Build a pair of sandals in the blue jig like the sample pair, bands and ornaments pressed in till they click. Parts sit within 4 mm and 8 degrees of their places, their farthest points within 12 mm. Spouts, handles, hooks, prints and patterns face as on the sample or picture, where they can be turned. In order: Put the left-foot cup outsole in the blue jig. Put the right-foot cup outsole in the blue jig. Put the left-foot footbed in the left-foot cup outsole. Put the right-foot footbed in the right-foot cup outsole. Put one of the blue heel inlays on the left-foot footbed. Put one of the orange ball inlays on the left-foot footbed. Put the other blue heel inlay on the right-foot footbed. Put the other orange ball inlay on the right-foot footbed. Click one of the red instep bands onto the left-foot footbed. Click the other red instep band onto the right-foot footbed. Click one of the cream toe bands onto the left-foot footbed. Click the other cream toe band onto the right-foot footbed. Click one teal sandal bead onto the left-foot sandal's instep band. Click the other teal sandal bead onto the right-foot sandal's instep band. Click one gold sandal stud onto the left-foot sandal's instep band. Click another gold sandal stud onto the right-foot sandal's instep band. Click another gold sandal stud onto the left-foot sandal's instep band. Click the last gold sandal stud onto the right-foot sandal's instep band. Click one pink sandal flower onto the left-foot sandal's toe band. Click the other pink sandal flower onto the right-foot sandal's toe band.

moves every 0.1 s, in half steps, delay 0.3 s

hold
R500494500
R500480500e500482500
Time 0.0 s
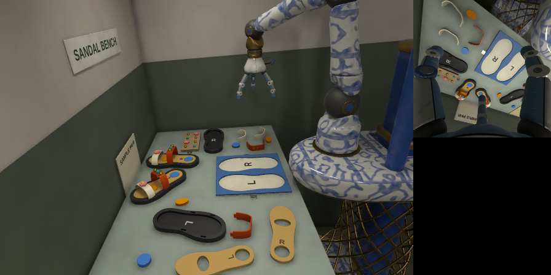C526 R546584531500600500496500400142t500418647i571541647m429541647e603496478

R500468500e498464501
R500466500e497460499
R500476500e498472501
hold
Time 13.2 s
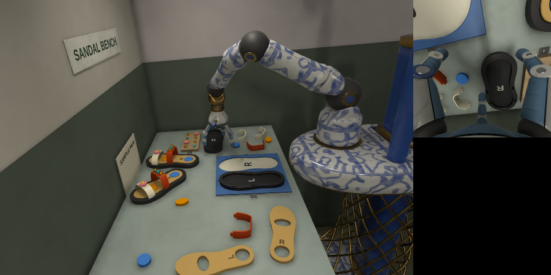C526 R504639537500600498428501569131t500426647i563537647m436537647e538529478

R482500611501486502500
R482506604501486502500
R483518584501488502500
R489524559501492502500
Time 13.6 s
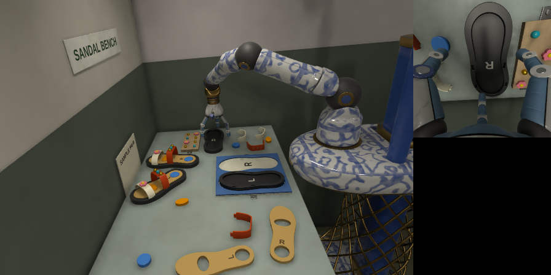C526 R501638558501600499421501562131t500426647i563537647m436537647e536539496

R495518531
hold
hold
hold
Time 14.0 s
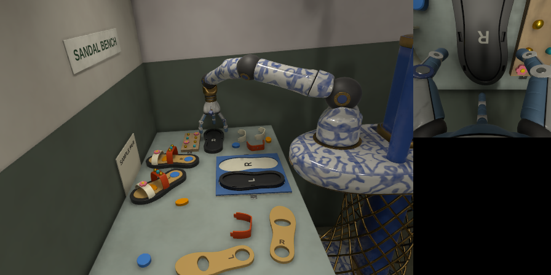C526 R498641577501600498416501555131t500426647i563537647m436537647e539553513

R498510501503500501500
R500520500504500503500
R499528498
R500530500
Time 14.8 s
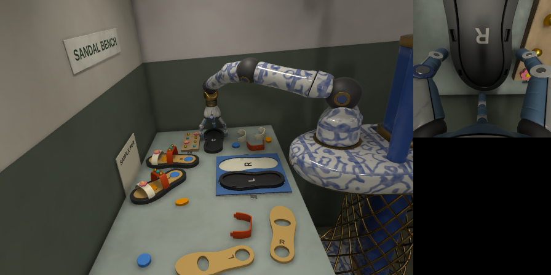C526 R497649578499600500416499555131t500426647i563537647m436537647e539556514

hold
Rt500502500i498498500m501499500
Rt500504500i496497500m503498500
hold
Rt500503500i496498500m503498500
Rt500503500i496498500m503498500
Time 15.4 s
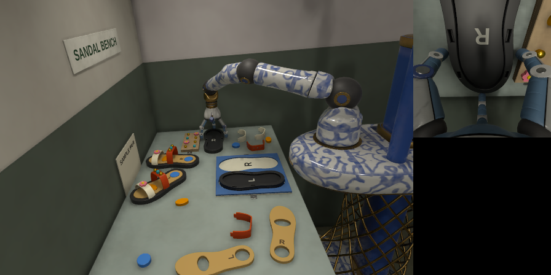C526 R497650578499600500416499555131t500426647i563537647m437537647e539557514

Rt500498500i499500500
Rt500504501i493496501m506496501
Rt500515502i480488502m519489502
Rt500526501i467481499m533482500
Rt500527500i465479497m535481498
hold
Ri465479497
hold
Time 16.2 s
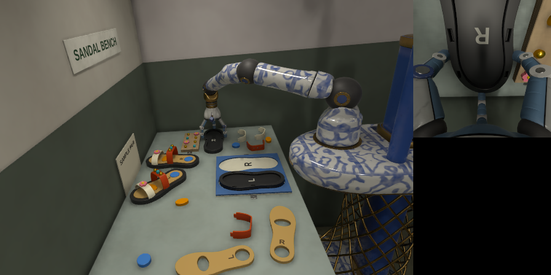C526 R497650578499600500416499555118t500432647i557533647m443532648e539557514

hold
R500494500
R498486496501498502500e495492489
R503472479501488502500
R510460455502474499500
R519464429500458500500m534483498
R524478408499446498500
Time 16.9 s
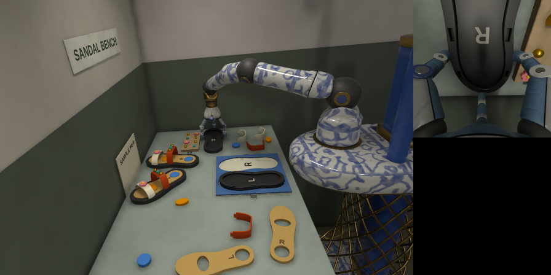C526 R497649578498600500416498554117t500432647i557533647m443532648e538556513

R526486398499440498500
R527490396499438498500
R528492397499440498500e519436442
R526492398498440496500
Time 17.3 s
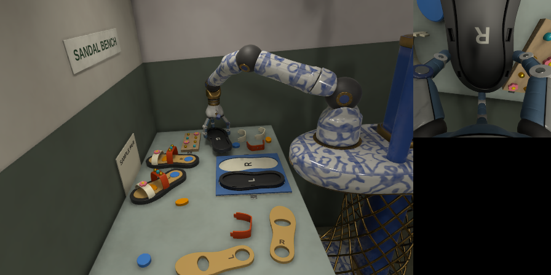C526 R500642564497600501404497528117t500432647i557533647m443532648e538541501

R525492397498440496500
R526492398499440498500
R526492398499440498500
R526492398499440498500
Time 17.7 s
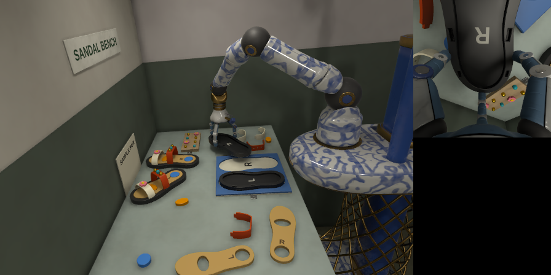C526 R506640542497600501402497483117t500432647i557533647m443532648e542526489

R525496399499440498500i465478497m534484498e530464461
R523500405499444498500
R519512424499454498500
R514522447499468498500
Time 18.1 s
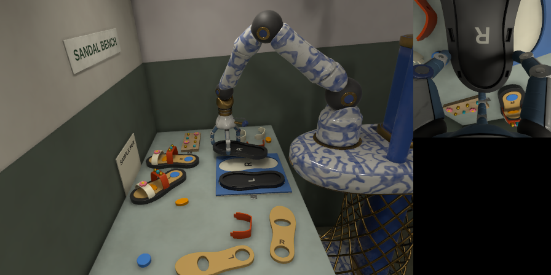C526 R511639522497600500416498445117t500432647i557533647m443532648e550515480

R507516474499484498500
R503506492
hold
hold
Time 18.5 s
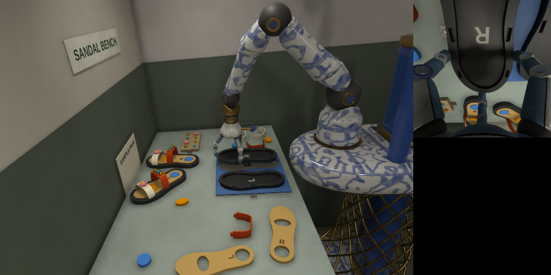C526 R516641503497600500445499417117t500432647i557533647m443533648e553511475

R502510499496502497500
R504522498
R502526499
R500524500t500519501i473484500m526488500
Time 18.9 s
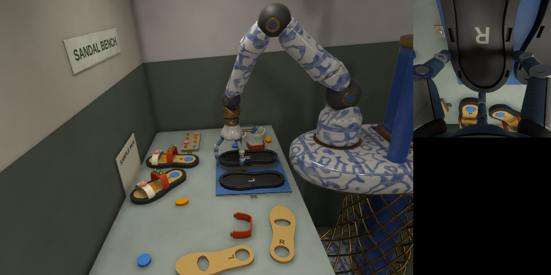C526 R517642502498600500447499416117t500432647i557533647m443533648e553511475

R500514500t500506501i491495501m509496501
Rt500499500i501500500m499500500
Rt500499500i501500500m499500500
Rt500498500i501501500m499501500
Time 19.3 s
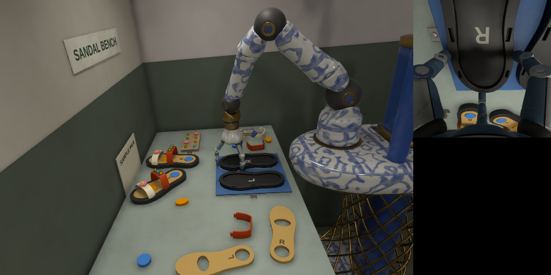C526 R517648502499600498446498416117t500432647i558533647m443533648e550514478

Rt500498500i501501500m498501500
Rt500496500i503502500m496502500
Ri503502500m495503500
Rt500499500m497502500
Rm499501499
hold
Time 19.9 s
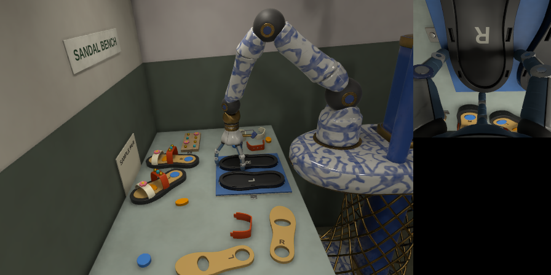C526 R517648502499600498446498416126t500428647i561535647m440535647e549515478

hold
R500476500
R499454494
R497448466
R491458435499496498500t500503500i498498500m503498500
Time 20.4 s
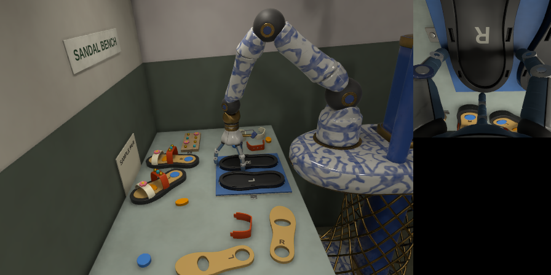C526 R517648502499600498446498416131t500426647i563537647m437537647e549515478

R485474409499494498500t500509500i493496500m507495500e518486436
R483490395500494500500t500512500i490494500m511494500
R482498389500494500500i490494500m511494500
R484502388500494500500t500506499i490494500m511494500
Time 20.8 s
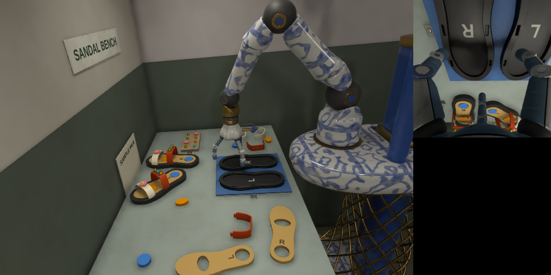C526 R516638492499600498447498415127t500428647i562536647m438536647e556509471

R483502391500494500500t500504500i490494500m511494500
R482502389500494500500t500505500i491495500m504497500
R483502391500494500500t500507500i496498500m504497500e508514438
R484502390498494501500t500508500i497498500e510518438
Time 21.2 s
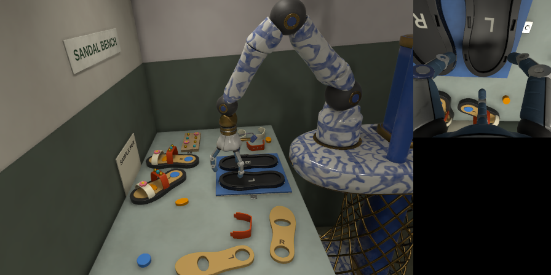C526 R512637468499600499451499413100t500440647i550529647m452528646e558508457

R484502390498494501500t500499500i496498500m505497500
R482502389500494500500t500507500i484491498m515491498
R482502389500494500500t500501500i499500500m501500500
R483502391498494501500t500504499i504502500m497502500
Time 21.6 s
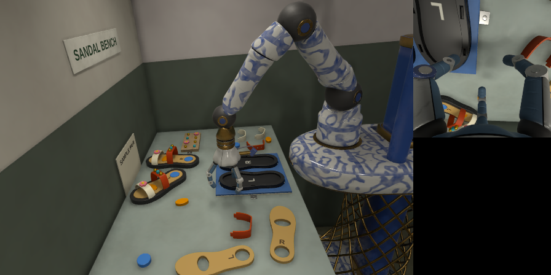C526 R509638447500600499454499411087t500447647i544525647m456525646e560511443

R484502390498494501500t500501500
R484502388498494501500i504502500
R482502389498494501500e504542449
R483502391500494500500
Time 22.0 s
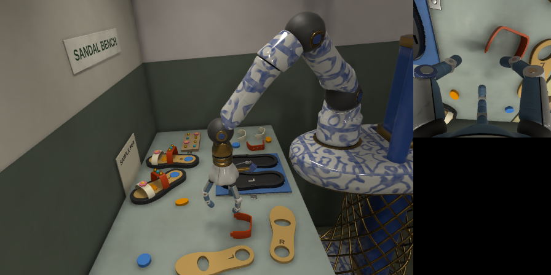C526 R505638420500600499459499409079t500450646i540523646m460523646e562517431

R484506394500494500500
R486512402498494501500
R488520424
R493526448498496501500
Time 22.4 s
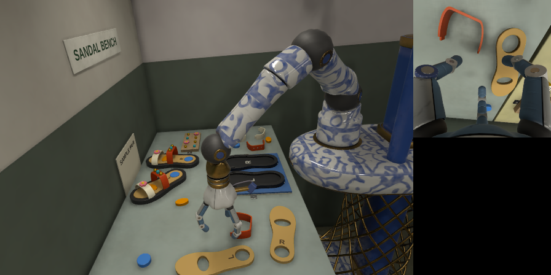C526 R502639399500600500462500407081t500451647i542524646m458524646e563526420

R497518475
hold
hold
hold
